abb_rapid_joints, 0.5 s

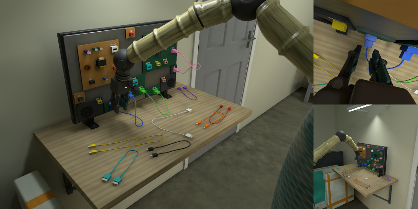R joints 128 -7 33 76 -36 -47 40, 885 128 93, 24 3 -97, 12 -99 0, 33. Torso joints 550. Camera 14 575 589, 71 -54 -45, -60 -80 1
MoveAbsJ [128.3,-6.6,32.9,75.7,-36.3,-47.0,40.2], vmax, fine, tool0;
g_MoveTo 32.9;
Set_torso [549.9];

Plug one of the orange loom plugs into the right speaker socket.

MoveAbsJ [135.4,2.4,32.6,90.6,-40.4,-44.0,33.0], vmax, fine, tool0;
g_MoveTo 40.7;
